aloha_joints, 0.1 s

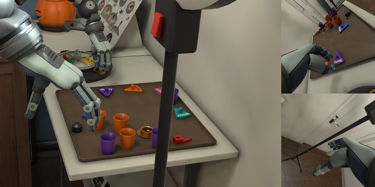R joints 156 -15 -73 107 -73 -24 -2, 426 -366 357, 0 0 -100, 100 0 0, 81, tips 13 -10 103, 18 89 104, 3 90 105, -11 90 102. L joints 138 32 -61 105 -67 -25 -80, 347 451 90, 0 1 -100, -69 73 0, 20, tips 12 -23 104, 20 -56 105, 5 -55 105, -8 -34 55. Torso joints 702. Base. Camera 583 -974 707, -6 90 -44, 99 9 6
[2.409, 0.552, -1.067, 1.831, -1.176, -0.432, -1.390, 0.25, 0.012, -0.023, 0.104, 0.020, -0.056, 0.105, 0.005, -0.055, 0.105, -0.008, -0.034, 0.055, 2.723, -0.255, -1.274, 1.864, -1.272, -0.422, -0.028, 1.00, 0.013, -0.010, 0.103, 0.018, 0.089, 0.104, 0.003, 0.090, 0.105, -0.011, 0.090, 0.102, 0.702, 0.000, 0.000, 0.000]

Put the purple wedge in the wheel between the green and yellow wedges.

[2.309, 0.533, -0.929, 1.758, -1.168, -0.461, -1.434, 0.25, 0.012, -0.024, 0.104, 0.020, -0.056, 0.105, 0.005, -0.055, 0.105, -0.008, -0.033, 0.055, 2.725, -0.256, -1.275, 1.866, -1.273, -0.423, -0.029, 1.00, 0.013, -0.010, 0.103, 0.018, 0.089, 0.104, 0.003, 0.090, 0.105, -0.011, 0.090, 0.102, 0.702, 0.000, 0.000, 0.000]
